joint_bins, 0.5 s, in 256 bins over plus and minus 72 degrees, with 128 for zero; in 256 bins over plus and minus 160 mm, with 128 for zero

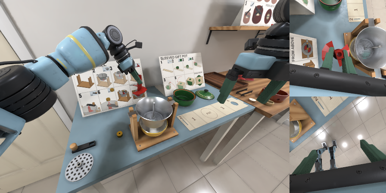R joints 148 53 -83 102 -68 113 -125, 462 -285 263, 0 0 -100, 0 -100 0, 110. L joints 134 8 -80 41 112 -86 -48, 678 27 221, 6 -50 -86, -99 -10 -1, 21. Torso joints 330. Head 0 34. Camera 228 0 429, 83 0 -56, 0 -100 0

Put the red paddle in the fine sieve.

128 128 128 128 128 128 128 255 134 135 133 161 134 126 144 2 127 128 128
